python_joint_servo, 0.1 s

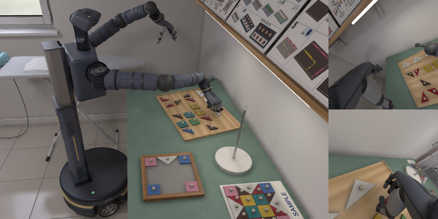R joints 93 40 -110 59 62 -80 100, 673 -455 863, 0 -4 -100, 27 -96 4, 12, tips 18 27 107, 18 66 108, 7 43 74, -10 40 66, -22 39 59. L joints 119 -2 -74 68 76 -101 67, 538 -91 1218, 0 0 -100, -100 0 0, 96, tips 15 12 123, 21 -106 124, 4 -106 125, -13 -107 122, -28 -104 102. Torso joints 622. Base. Camera -251 -1422 1740, 42 72 -56, 87 -49 2
right.servo_j([1.620, 0.693, -1.924, 1.026, 1.081, -1.394, 1.747])
right.gripper.move(0.012)
right.move_thumb(0.018, 0.027, 0.107)
right.move_index(0.018, 0.066, 0.108)
right.move_middle(0.007, 0.043, 0.074)
right.move_ring(-0.010, 0.040, 0.066)
right.move_little(-0.022, 0.039, 0.059)
left.servo_j([2.072, -0.027, -1.300, 1.182, 1.327, -1.766, 1.165])
left.gripper.move(0.096)
left.move_thumb(0.015, 0.012, 0.123)
left.move_index(0.021, -0.106, 0.124)
left.move_middle(0.004, -0.106, 0.125)
left.move_ring(-0.013, -0.107, 0.122)
left.move_little(-0.028, -0.104, 0.102)
torso.move(0.622)
base.move(0.000, 0.000, 0.000)

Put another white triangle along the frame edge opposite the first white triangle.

right.servo_j([1.577, 0.556, -1.931, 0.805, 1.111, -1.295, 1.638])
right.move_thumb(0.018, 0.028, 0.107)
right.move_little(-0.022, 0.040, 0.059)
left.servo_j([2.070, -0.027, -1.301, 1.183, 1.327, -1.765, 1.167])
torso.move(0.623)
